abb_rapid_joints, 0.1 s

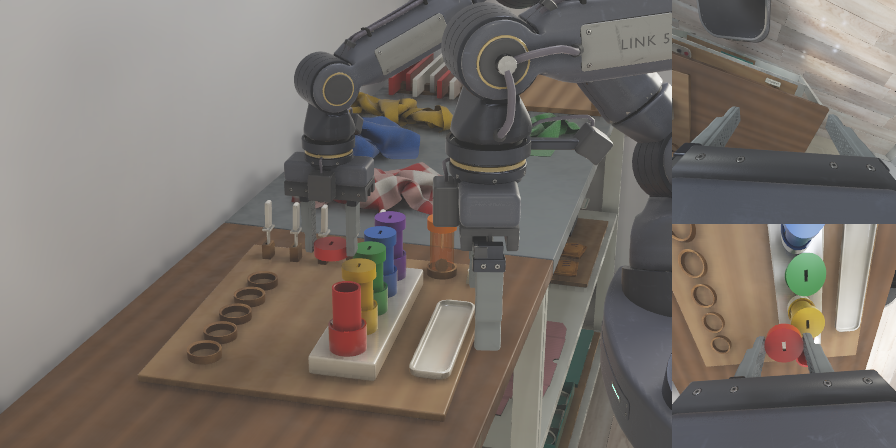R joints -12 41 6 79 -25 68 -50, 536 -115 169, 0 -1 -100, -98 21 0, 46. L joints 10 -1 -3 91 -20 85 -12, 361 381 325, 0 0 -100, 0 100 0, 110. Torso joints 586. Base. Camera 415 1267 758, 8 -92 -37, -100 -7 -2
T_ROB_R: MoveAbsJ [-11.7,41.2,5.6,79.2,-25.3,67.8,-50.2], vmax, fine, tool0;
T_ROB_R: g_MoveTo 46.3;
T_ROB_L: MoveAbsJ [10.0,-0.9,-2.8,91.4,-19.6,85.3,-11.9], vmax, fine, tool0;
T_ROB_L: g_MoveTo 110.0;
Set_torso [586.2];
Set_base [0.0,0.0,0.0];

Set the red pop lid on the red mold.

T_ROB_R: MoveAbsJ [-16.0,42.2,6.3,81.4,-25.1,66.4,-45.1], vmax, fine, tool0;
T_ROB_R: g_MoveTo 41.1;
Set_base [0.1,0.2,0.0];
